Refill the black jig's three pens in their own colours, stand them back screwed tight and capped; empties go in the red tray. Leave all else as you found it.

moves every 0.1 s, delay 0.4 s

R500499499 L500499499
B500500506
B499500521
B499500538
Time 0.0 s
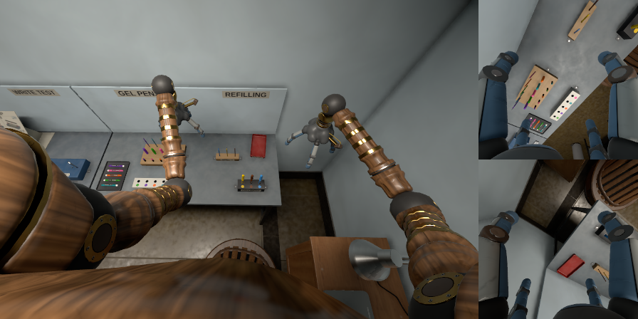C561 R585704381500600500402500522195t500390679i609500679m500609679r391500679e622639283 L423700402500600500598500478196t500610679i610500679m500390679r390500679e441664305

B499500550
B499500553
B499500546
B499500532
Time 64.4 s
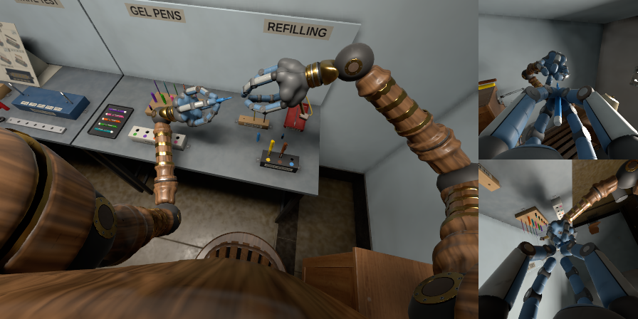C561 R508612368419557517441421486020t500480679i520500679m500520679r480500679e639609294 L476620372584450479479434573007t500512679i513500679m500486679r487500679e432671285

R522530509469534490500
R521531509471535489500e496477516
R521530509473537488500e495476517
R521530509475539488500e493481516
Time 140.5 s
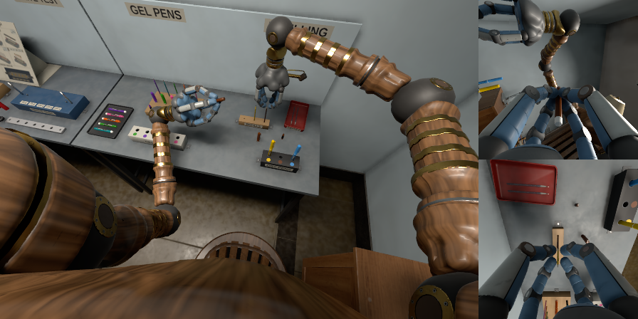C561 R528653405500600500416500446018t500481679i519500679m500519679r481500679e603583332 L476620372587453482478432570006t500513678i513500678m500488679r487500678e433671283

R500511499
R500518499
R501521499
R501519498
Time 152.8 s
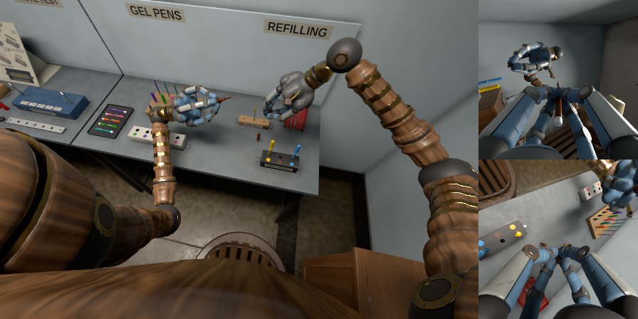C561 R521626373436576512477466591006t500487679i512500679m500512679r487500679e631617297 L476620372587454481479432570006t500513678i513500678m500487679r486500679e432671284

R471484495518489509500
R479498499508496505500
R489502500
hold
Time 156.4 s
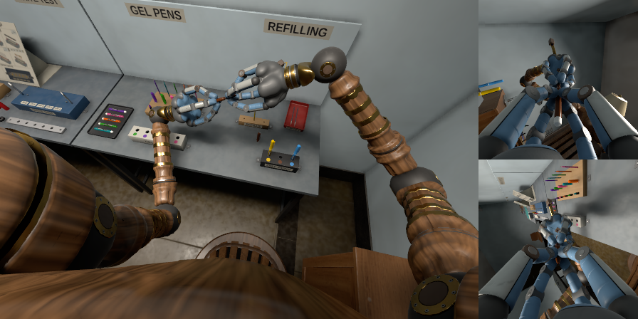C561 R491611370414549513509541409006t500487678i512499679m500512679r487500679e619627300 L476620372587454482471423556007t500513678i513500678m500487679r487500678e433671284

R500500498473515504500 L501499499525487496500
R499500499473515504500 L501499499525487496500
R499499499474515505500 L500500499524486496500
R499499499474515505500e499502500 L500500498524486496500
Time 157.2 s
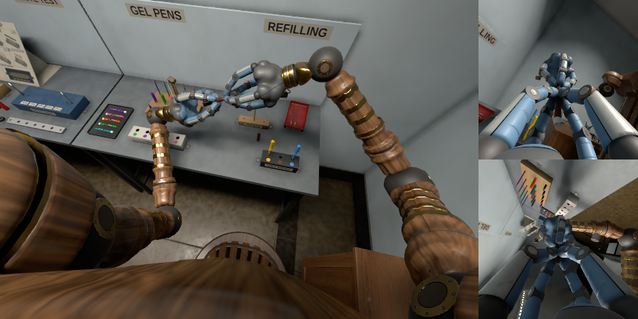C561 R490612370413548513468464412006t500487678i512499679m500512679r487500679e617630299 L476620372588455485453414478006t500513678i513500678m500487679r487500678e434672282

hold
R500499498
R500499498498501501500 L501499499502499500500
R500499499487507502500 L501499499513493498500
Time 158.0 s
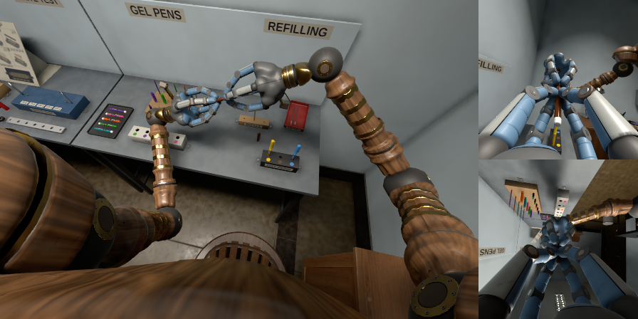C561 R490612370413548513457441432006t500487678i512499679m500512679r487500679e617630299 L476620373588455487455429446006t500513678i513500678m500487679r487500678e434672281

R499499499461522506500e498503500 L500499498540478494500t499493496i490500494m500511494r511500494
R500499499461522507500 L500499499540478494500
R500500499460522507500 L501499499540478494500
R500500499460522506500e497502500 L501499499539478494500
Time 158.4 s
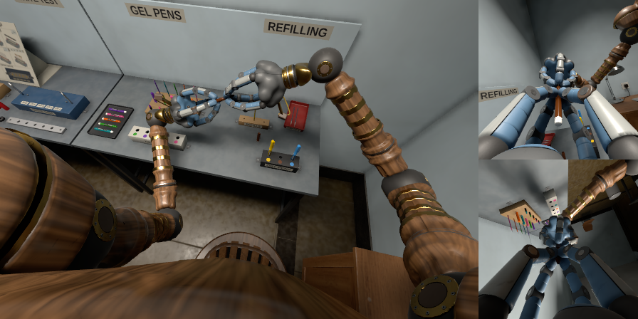C561 R490612370413547513451414484006t500487678i512499679m500512679r487500679e615632298 L476620373588454489473472408007t500513678i513500678m500487679r487500678e435672280

R500500499460522506500 L500499498539478494500
R500500499461522506500 L500499498540478494500
R500500499461522506500 L501499499540478494500
R500499499460522507500e476519497 L501499499540478494500
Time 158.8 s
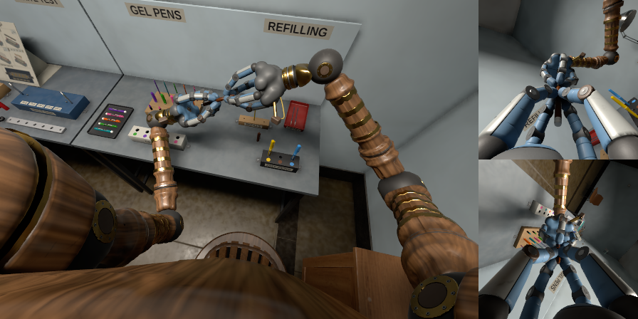C561 R490612370413547514466421552006t500487678i512499679m500512679r487500679e614633298 L476620373587453490507532406006t500513678i513500678m500487679r487500678e436672279

R499499499460522507500e454534494 L500499499540478494500
R499500499461522506500t500504498i492501495e443536493 L499499499540478494500
R499501498461522506500e452526495 L500499499540478494500
R499501498460522506500 L500500498540478494500
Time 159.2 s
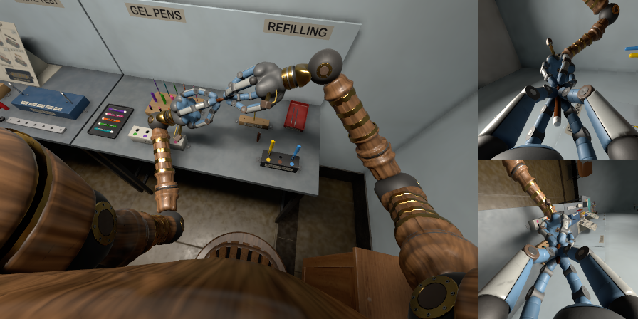C561 R490612370413547515502474596006t500487678i512499679m500512679r487500679e609638297 L476620372586450490541580456006t500513678i513500678m500487679r487500678e436672279

R500500499460523506500 L501500498540478494500
R501499499460523506500 L502499499540478494500
R501499498461522506500 L501499499540478494500
R500500498461522506500 L500499499540478494500
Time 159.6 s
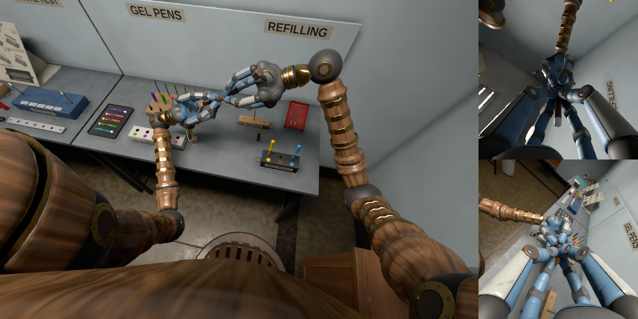C561 R490612370413548515530527591006t500487678i512500679m500512679r487500679e591649295 L476620372585449488552584516006t500513678i513500678m500487679r487500678e437672280

R500499498461522506500 L501499499539478494500
R500499498465520506500 L501499499535480494500
R500499499470517505500t500503498i494500497m500495497r505500497e498500500 L501499498529484495500
R500499499482510503500t500501499i498500499m500498499r502500499 L500499498517491498500
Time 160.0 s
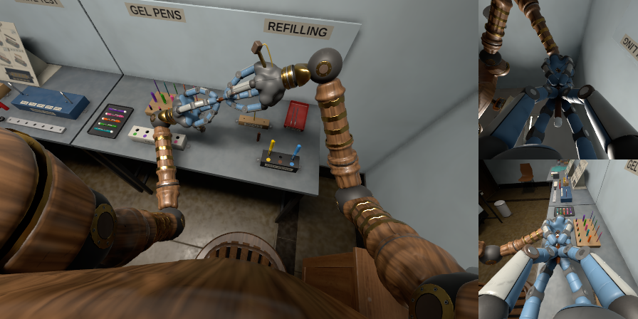C561 R490612370414549515550574544006t500487678i512500679m500512679r487500679e587651295 L476620372585449485543549576006t500513678i513500678m500487679r487500678e436672282

Rt500499500i501500500m500501500r499500500 L501499499506497499500
Rt500499500i501500500m500501500r499500500
Rt500498500i502500500m500502500r498500500
Rt500497500i502500500m500503500r497500500
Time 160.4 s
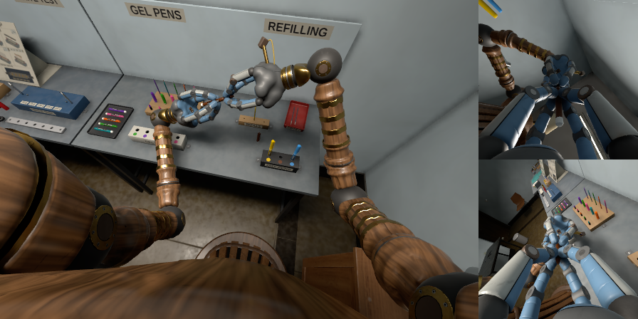C561 R490612370414549514548587489006t500487678i512500679m500512679r487500679e585651295 L476620372585450483521503598006t500513678i513499678m500487679r487500678e437672283

Rt500496500i504500500m500504500r496500500
Rt500498500
Ri503500500m500503500
hold
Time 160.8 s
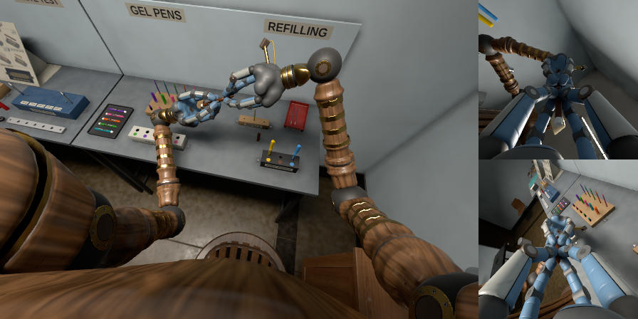C561 R490612370414549514547587487011t500484678i515500679m500515679r485500679e585651295 L476620372585450483520501598006t500513678i513499678m500487679r487500678e437672283

R501499499502499500500 L500499499498501501500
R501499499513493498500t500499501 L500499499487507503500
R501500498525486496500 L501499498475513504500
R500500498533481495500 L501499498467518505500
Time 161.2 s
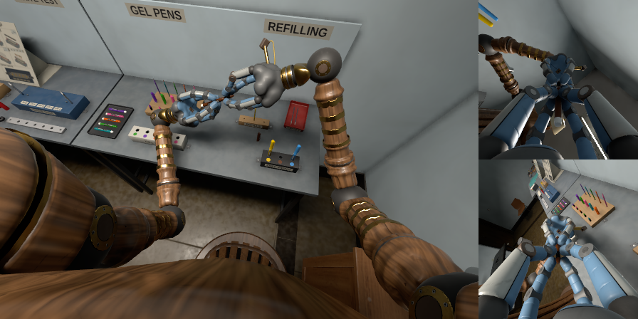C561 R490612370414549514547587487017t500482678i518500679m500518679r482500679e585651295 L476620372585450483520501598006t500513678i513499678m500487679r487500678e437672283

R500499498537478494500 L500499498463521505500
R501499499539478493500 L500499499461521506500t499493496i491501495
R501499499540478494500e509495502 L500499499460522506500
R500499499539477494500 L501499498460522506500
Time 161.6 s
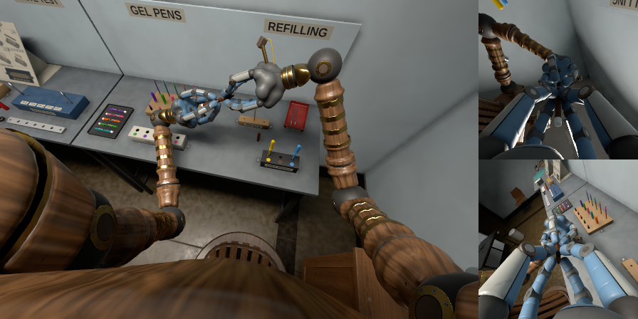C561 R490613370414549514551582525018t500481679i518500679m500519679r482500679e586651295 L476620372585449485536534587006t500513678i513499678m500487679r487500678e437672282

R501499499539477493500e514492504 L501499498461522506500
R501499499540478494500 L500499499461522506500
R500499498539478494500e510495501 L500499499461522506500
R500499498539477494500 L500499499461522506500
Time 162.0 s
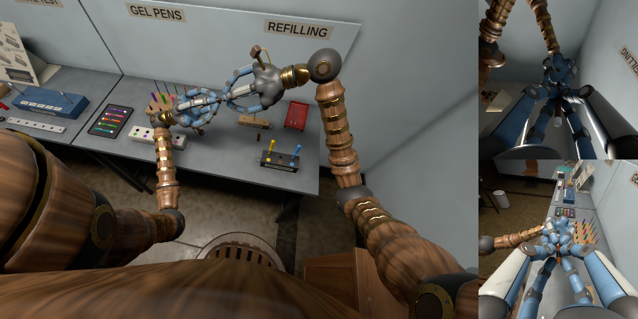C561 R490613370414549514535537586018t500481679i518500679m500519679r482500679e590649295 L476620372585449488552581528006t500513678i513500678m500487679r487500678e437672280

R501499499540477494500 L500499499460522506500
R501500499539478493500 L501499499460521506500
R500499499539478493500 L501499499461521506500
R500499499540477494500e508495503 L500499499461522506500
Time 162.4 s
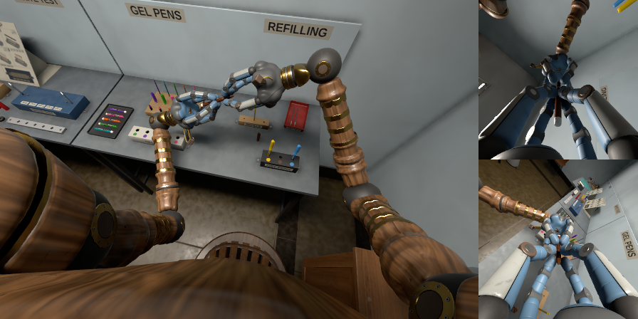C561 R490612370414549514507485599018t500481679i518500679m500519679r482500679e594647296 L476620372586450490545583468006t500513678i513500678m500487679r487500678e437672279

R500499499539477494500 L500499499461522506500
R501499499539478494500 L500499499460522506500
R501499498540478494500 L500499499460522506500
R500499498540478494500e507494501 L501499498461522506500
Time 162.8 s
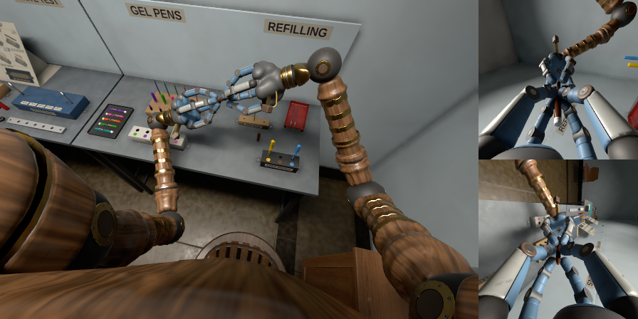C561 R490612370414549514473432568018t500481679i518500679m500519679r482500679e597645296 L476620373587452491518549415006t500513678i513500678m500487679r487500678e436672279

R500499499539478494500 L501499498461522506500
R501499499539478493500 L500499499461521506500
R500499499540477493500 L500499500460521506500
R500499499540477494500 L501499499459522506500e494499506
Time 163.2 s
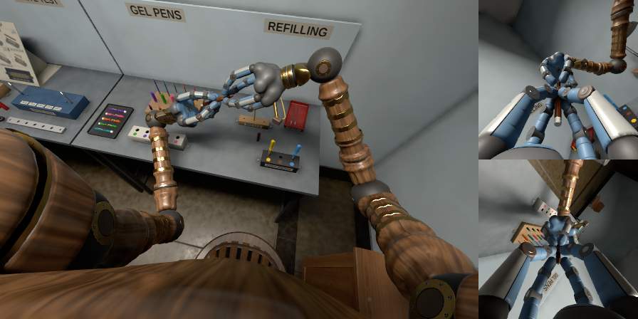C561 R490612370414549514451413497018t500481679i518500679m500519679r482500679e600644297 L476620372589455489479483404006t500513678i513500678m500487679r487500678e436672280

R500499498540477494500 L501500499459523506500
R500499498541477494500 L500500499460522506500
R500499499540477494500e508494501 L500499498460522506500
R501499499540478494500 L500499498460522506500
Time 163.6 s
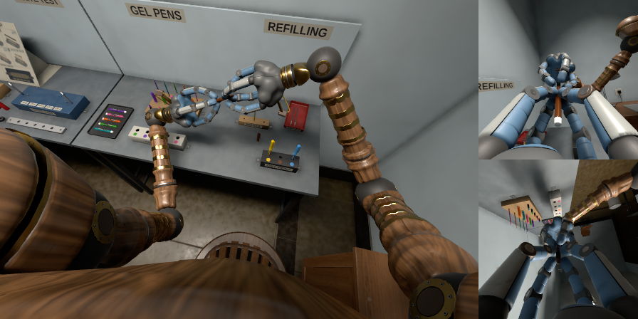C561 R490612370414549513454435440018t500481679i518500679m500519679r482500679e602642297 L476620372589456487459435436006t500513678i513500678m500487679r487500678e434672281

R501499499540478494500 L501499499461522506500
R500500498539478494500e508494502 L501499499461522506500m499512493
R500499499537479494500e513490503 L500499499463520506500
R501499499533481495500 L500499498468518506500
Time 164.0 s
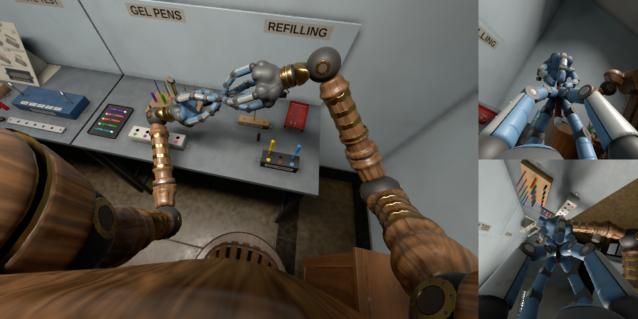C561 R490612370414549514479490403018t500481679i518500679m500519679r482500679e605640298 L476620372588455484455411502006t500513678i513500678m500487679r487500678e433671283

R501499498522487497500 L500499498478512504500
R500499498509495499500 L500499499491505501500
L501499499498501500500
hold
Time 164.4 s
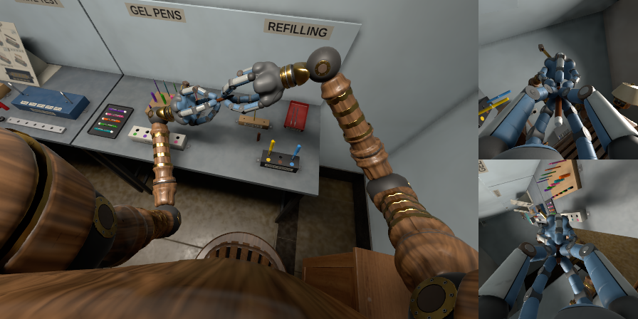C561 R490612370414549513512544411018t500481679i518500679m500519679r482500679e609637299 L476620372587454482473426561006t500513678i513500678m500488679r487500678e433671283

Rt500502500i499500500m500499500r501500500
Rt500506500i494500500m500494500r505500500
hold
Rt500506499i494500499m500494499r506500499
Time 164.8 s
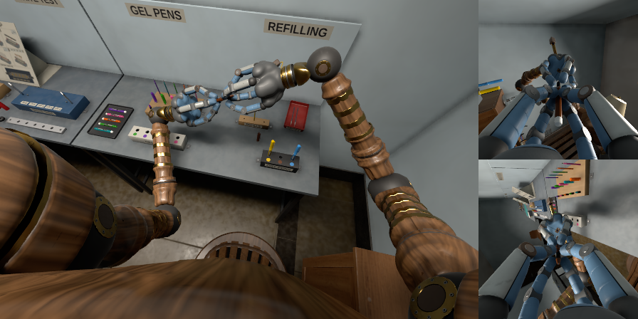C561 R489612370414549513516551416018t500481679i518500679m500519679r482500679e609637298 L476620372587453482477431569006t500513678i513500678m500488679r487500678e433671283

Rt500506499i494500499m500494499r506500499
Rt500502499i498500499m500498499r502500499
Rt500504497i493500496m500493496r506500496
Rt500505496i492500494m501491494r507500495
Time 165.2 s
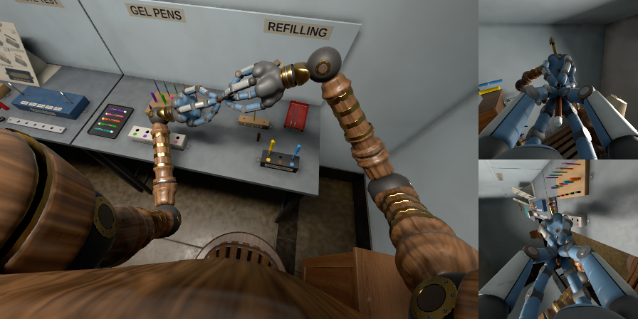C561 R489612370414549513516551415008t500487680i514500680m500514680r486500679e609637298 L476620372587453483477431569006t500513678i513500678m500488679r487500678e433671283

Ri492500495m501492495
R501499499493504501500i493500496m501493496 L500500499508496499500
R501499499481510503500r506501497 L500500499520489497500
R500499499471516505500e485511498 L499499499530483495500
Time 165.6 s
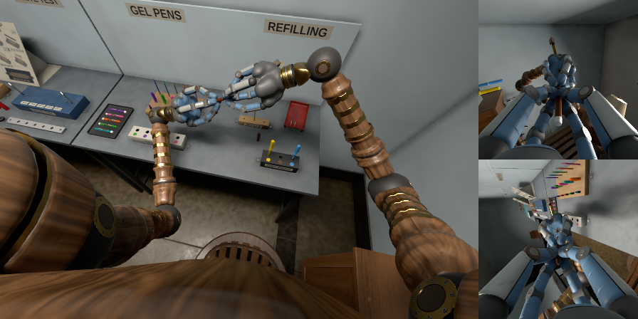C561 R489612370414549513516551415006t500488679i512500679m499513679r487499678e609637298 L476620372587453482477431568006t500514678i513500678m500488679r487500678e433671283

R500499499464520506500e466525495 L499499499537480494500
R500500498460522507500e465524495 L500499499540479493500
R500500498459522507500 L500500499541478493500
R501499499459522506500 L500500499541478493500
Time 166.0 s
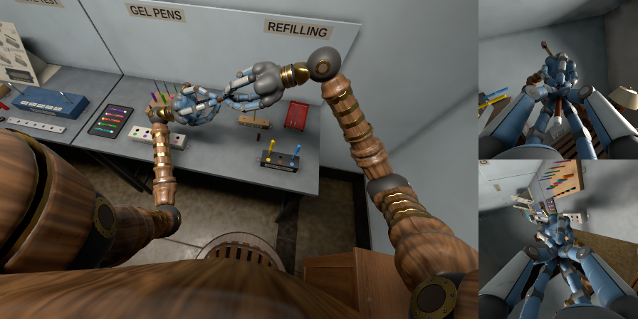C561 R489612370413548513501527404006t500488679i513500679m500513679r487500678e606639298 L476620372587454483465417543006t500514678i513500678m500488679r487500678e433671283

R501499499459522506500 L500499499541478494500
R501499499459522507500 L500499499541478494500
R501499499460522507500 L500499499542478493500
R501499498460522507500 L500499499542478493500
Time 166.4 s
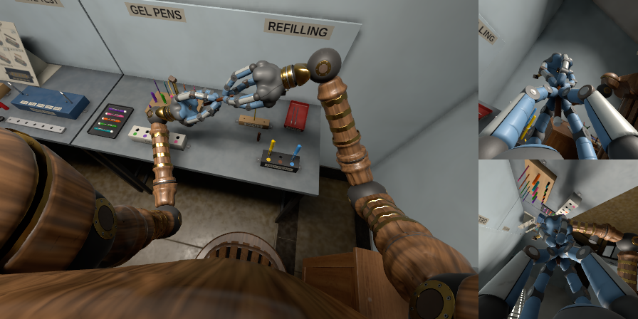C561 R489612370413547512466458416006t500488679i513500679m500513679r487500678e596646296 L476620373588455485453419465006t500514678i513500678m500488679r487500678e434671283

R501499498459522507500 L500499498541478493500
R500499498459522507500 L500499498541478493500
R500499499459522506500e496502498 L500499499541478493500
R501499499460521506500 L500499499540478494500i491501496m500511494r512500493
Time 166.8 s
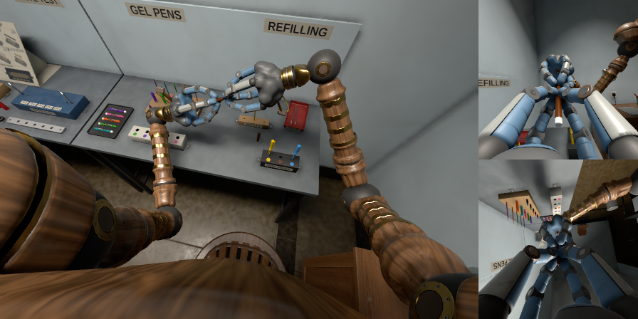C561 R489612370412546513453420463006t500488679i513500679m500513679r487500678e592649295 L476620373589456486466457417006t500514678i513500678m500488679r487500678e434672282

R501499498461521507500i493499497 L500500499539478494500
R500499498461521507500 L500500499540479493500
R500499498461521506500 L500499498540479493500
R501500499461521506500 L500499499539479494500
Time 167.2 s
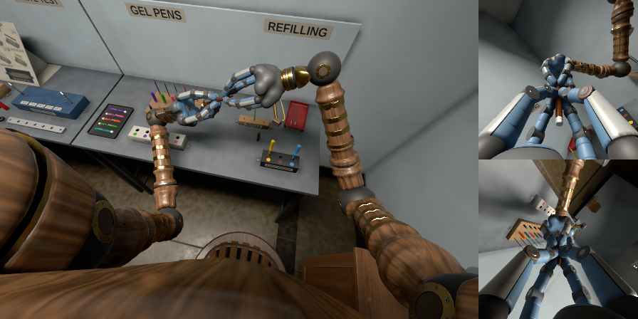C561 R489613370412545514461414533006t500488679i513500679m500513679r487500678e590650294 L476620373588454488497518402006t500514678i513500678m500488679r487500678e435672281

R501499499461521507500e497502500 L500500499539478494500
R500499498461521507500 L500499498540478494500
R501499498461521506500 L500499498540479494500
R501499499461521506500 L500499499539479494500
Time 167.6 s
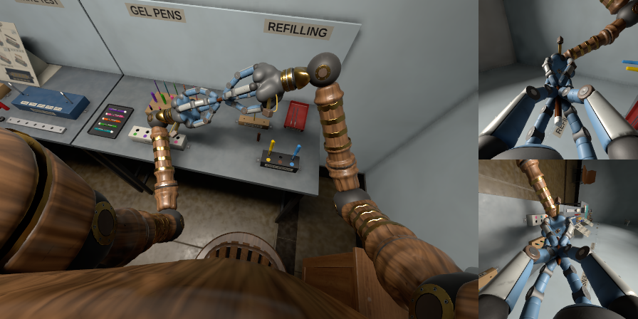C561 R489613370412546515488449585006t500488679i512500679m500513679r487500678e586652293 L476620373587452489529569434006t500514678i513500679m500488679r487500678e436672280

R500499499461522507500 L500500499539479494500
R501499499461522507500 L500500499539479494500
R501499498461521506500 L500499499540478493500
R501499498461521506500e497498503 L500499498540478493500
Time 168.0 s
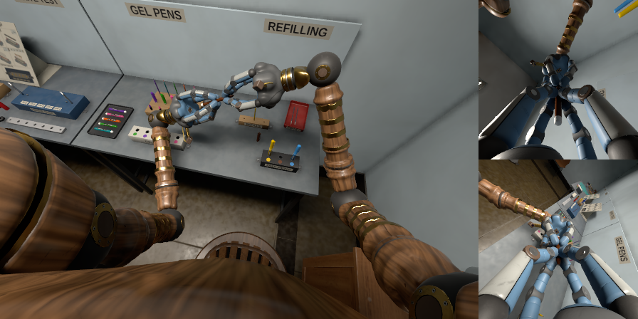C561 R489612370413547516521507597006t500488679i512500679m500513679r487500679e584653293 L476619373586451488549587497006t500514678i513500679m500488679r487500678e436672280

R500499499460522507500 L501500498541478493500
R501499499459522507500 L501500499541478494500
R501499499459522507500 L500499499541477494500
R500499499462521506500 L500499499538479494500
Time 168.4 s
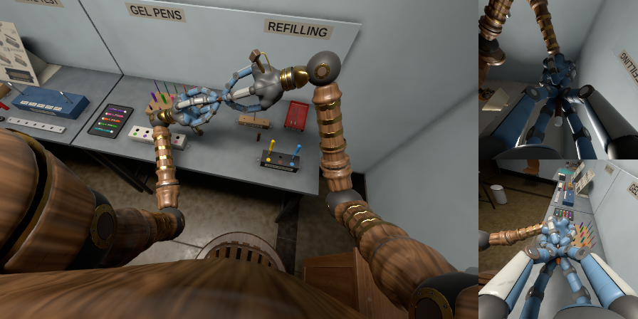C561 R489613370414548516548567557006t500488679i513499679m500513679r487500679e581653293 L476620372585450485545557568006t500514678i513500679m500488679r487501678e437672281

R500499498468518505500t500504498i493504496m497493496r506496497 L500499498533482494500
R501499498478512504500 L500499499523488496500i491502495m503511494r511498494
R501499498490506502500i493506496m495493496r506494497 L501499499511495499500
Lt500492496i491505495m504511494r510495495
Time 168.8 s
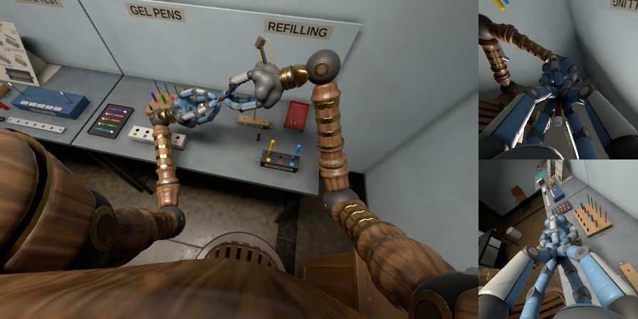C561 R489613370414549515549587500006t500488679i512497679m503513679r488503678e578654294 L476620372586451484523508597007t500514678i513499679m498488679r487501678e437672283

Rt500505498i494507497m494493497 L500499498500500500500
Li491507494m505511494r510494494
hold
R501499499 Lm505511494r510493494
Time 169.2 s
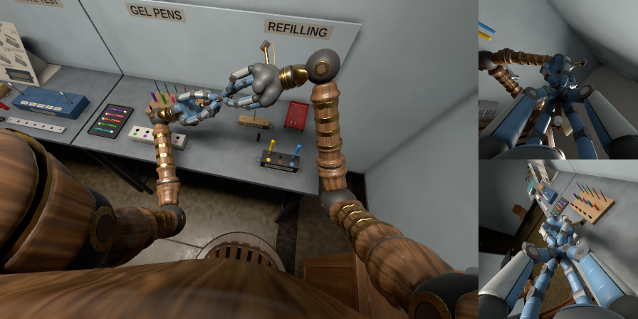C561 R489613370414549515545586476006t500488679i512497679m503513679r487502679e577654293 L476620372586452483512487598006t500513678i513497679m498488679r487503678e437671284

hold
Li490508495m505511494r509493495
R502499498
hold
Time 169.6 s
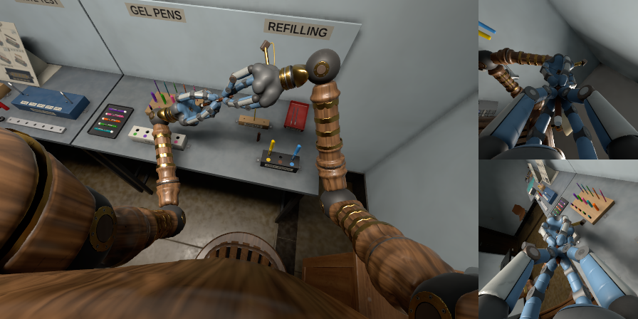C561 R489613370414549515545586477006t500488679i512498679m502513679r487502679e577654294 L476620372586452483512487598006t500513678i513498678m499488679r488503678e437671283

Li488506493r508495495
Rt500504498i496501498m496496498r506496497
Rt500501499i499500499m499498499r502499499 Li488504493r507498496
Rt500499500i501500500m501500500r499501500
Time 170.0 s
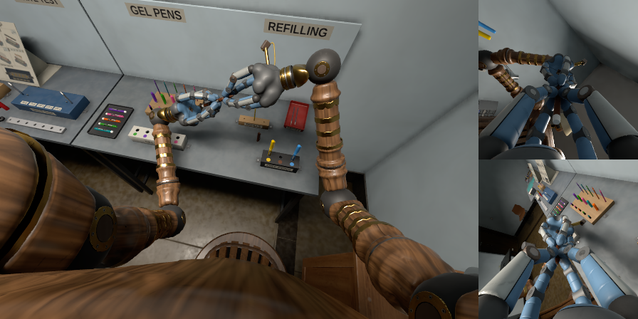C561 R489613370414549515545586477006t500487680i512501679m501512679r486502679e577654293 L476620372586452483512487598007t500514679i515501679m501488679r488499678e437671283

Rt500499500i501500500m501501500r498501500 Li488503493r506501497
Rt500498500i501501500m500502500r498501500
Rt500498500i502501500m500503500r497500500 Li488500493m501511494r505503497
Rt500495500i505500500m499505500r495500500 Lt500493496i489499494m500509495r503504498
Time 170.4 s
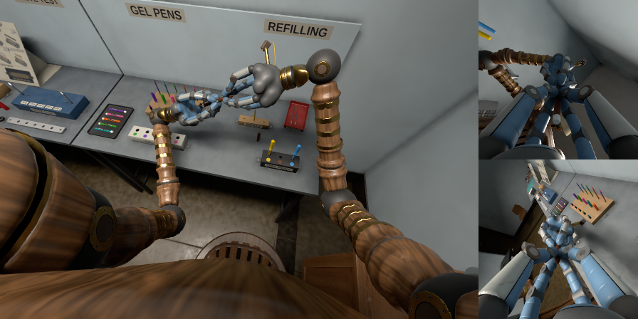C561 R489613370414549515545586477007t500486680i513501679m501513679r486501679e577654293 L476620372586452483512487598007t500514679i515502679m501488679r489497677e437671283

Rr497499500 Lt500494496i491498495m500507496r502505499
Rt500498499i503499500
Ri502499500r500498500 Lt500493496i490498495r502504499
R500499499502499500500 L501499499498501500500
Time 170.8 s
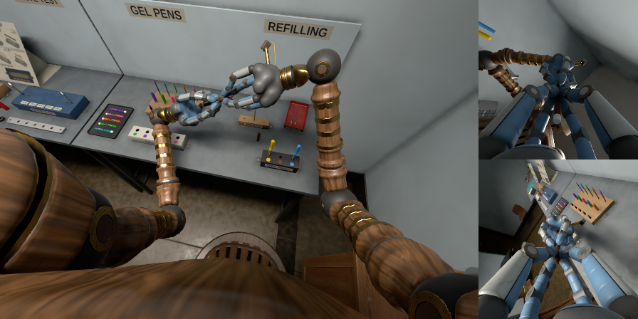C561 R489613370414549515545586477014t500483680i515501679m501516679r482502679e577654293 L476620372586452483512487598007t500514679i515503679m502488679r489497677e437671283

R500499499510494498500 L501499499489506502500
R501499498521487496500e507497502 L501499499478511503500
R501499498531482495500 L500499499469516505500
R501499499537479495500 L500499498463520506500t501492495i488500493m502510495r505502497
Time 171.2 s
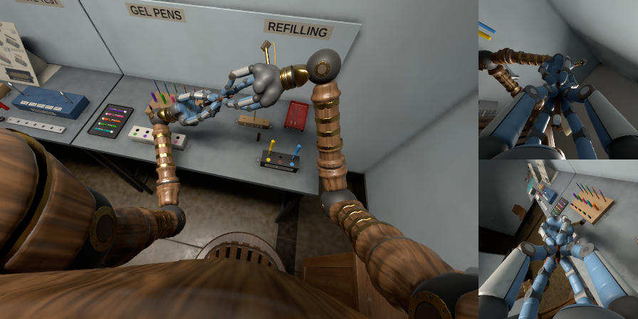C561 R489612370414549515545587478018t500481679i519500679m501519679r481500679e577654293 L476620372586451483513488598007t500514678i514501679m501487679r488500678e437671283

R501500499539478494500 L501499498460522506500t501491495i487500492m502511494r506502497
R501499499539478494500 L501499499459522506500t501491495
R501499499540478494500e509497502 L501499499460522507500t501492496i488500493
R501499499540478494500 L500499498460522507500t501492496
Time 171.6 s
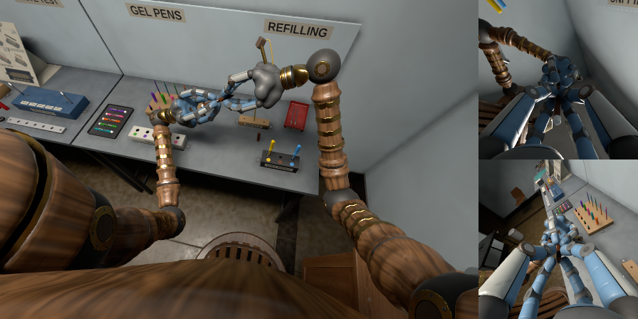C561 R489613370414548515550582528018t500481679i519500679m501519679r481500679e580653294 L476620372586450485534533588007t500514678i514500679m501487679r488500678e437672282

R501499498540478494500 L500499499459522506500
R501499499540478494500 L500499499459522506500
R501500499539478494500 L501499499460522506500
R501500499539478494500 L501499499460522507500
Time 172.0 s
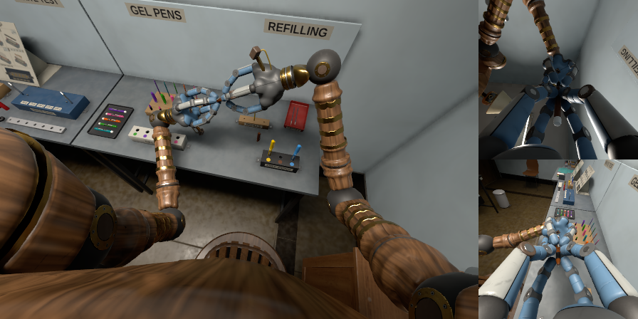C561 R489612370413548515534535587018t500481679i519500679m501519679r481500679e583652294 L476620372586450488551581528007t500514678i514500678m500487679r487501678e437672281

R501499499537480494500 L501499499463520506500
R500499498531483495500e508496502 L500499499470516505500
R500499498520489497500t500505500i495500500m499494500r506500500 L500499499480511503500
R501499499509495499500 L501499499491505501500
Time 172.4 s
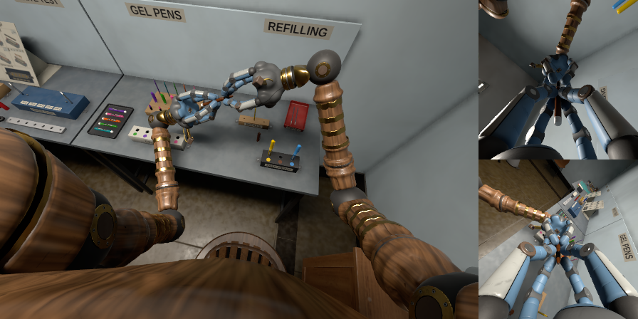C561 R489613370413547514502475597018t500481679i519500679m501519679r481500679e585652294 L476620373587452489541582459007t500514678i514500678m500487679r487501678e437672280

Rt500505500i494500500m500494500r506500500 Lt501491495r505500497
Rt500505500i494500499m500493499r507500499
Rt500505500i494500499m500498499r506500499 L500499498
Rt500502498i496500497m500495497r505500497
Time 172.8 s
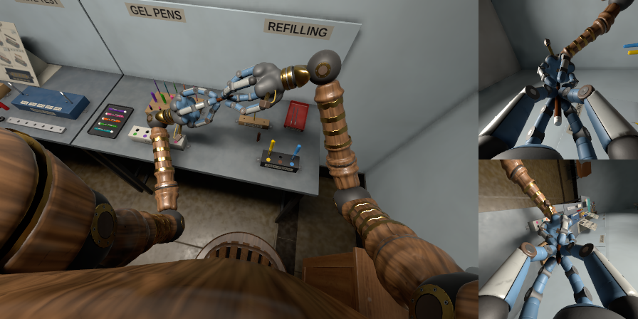C561 R489612370413547514488452587011t500485679i516500679m500515680r484500680e587651294 L476620373587452490531570435007t500514678i514500678m500487679r487501678e436672279

Rt500504496i492500495m500490494r508500494
hold
R501499499493504501500m500492496r507500496 L500499499507497499500
R501499499482510503500i493500496 L500499499518490497500
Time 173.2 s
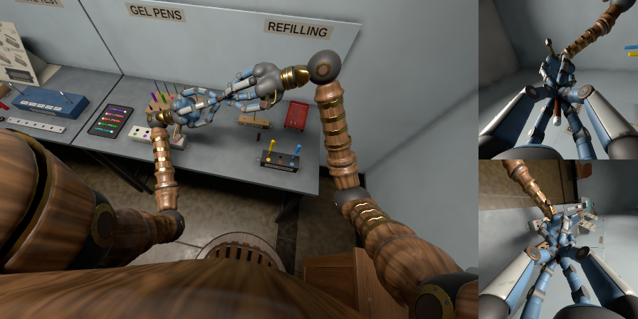C561 R489612370413547514488452587007t500487680i513501680m500513680r487500680e587651294 L476620373587452490531570435007t500513678i514500678m500487679r487500678e436672279

R501499499472515505500 L500500499529484496500
R501499498464519506500 L500500498536481495500t501491495i486502492r505500498
R501499498461521506500 L500499499539479494500
R501499499461522506500i492504496m497492496r507497497 L500499499540479493500
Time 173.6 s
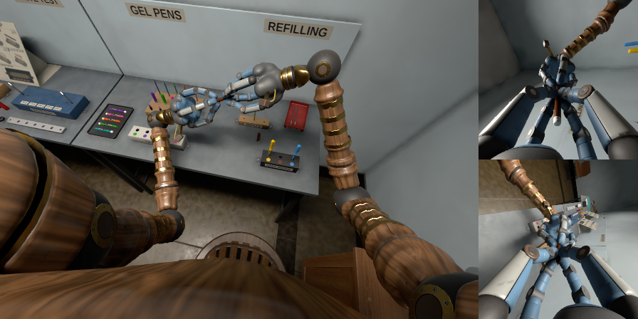C561 R489612370413547514495464593006t500487678i513500679m500512679r488500679e586651294 L476619373587452490536577447007t500513678i514499678m500487679r487501678e437672279

R501499499460522507500 L501499499540479493500i488504494r507498497e497499504
R500499498460521507500i493505496m494493496r507494496 L500500499540478494500
R500499498460521507500i495503497m494495497e497501500 L500500499540478494500
R500499499460522506500 L501499498540479493500
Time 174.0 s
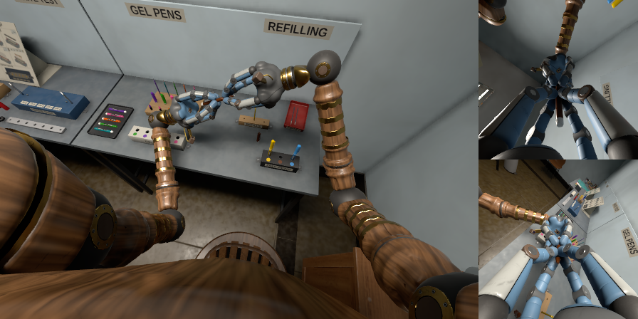C561 R489612370413547514526521594005t500486679i513497679m503512679r488503679e583652294 L476620372586450488551585510007t500513678i512498678m498487679r486502679e437672280

R501499499461522506500 L501499498540479493500i491506494r509495495
R501499498461521507500t500507497i496502498m496496498r506493497 L501500499539479494500
R500500498464519506500 L501499499535480495500i492506495m504512494r510494495
R500499499470516505500i493501496m501493496r505499497 L501499499530483495500
